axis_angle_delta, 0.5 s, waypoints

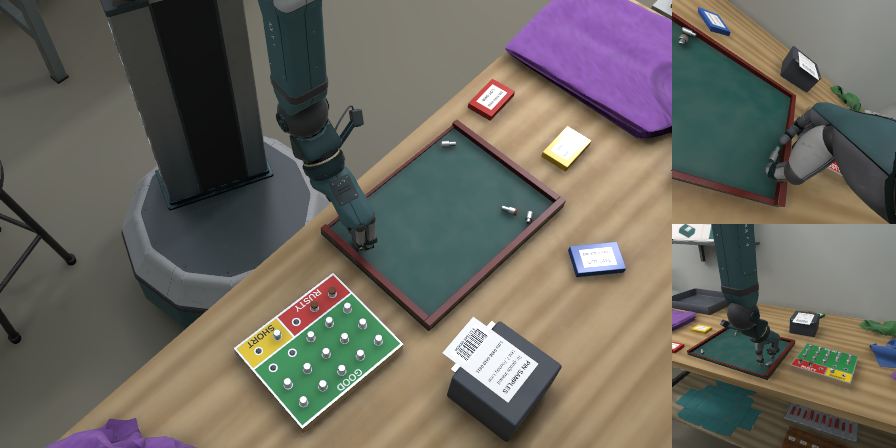R 544 131 38, -1 7 -100, 99 13 0, 22, tips 15 21 124, 15 73 125, 6 44 74. Camera 1164 -145 1133, -50 19 -84, 38 93 -1

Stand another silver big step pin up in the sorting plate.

position: 0.9 -0.2 -1.6; rotation: -0.02 -0.01 -1.00 0.5; gripper: 2.2; thumb: 0.0 0.0 0.0; index: 0.0 0.0 0.0; middle: 0.0 0.0 0.0
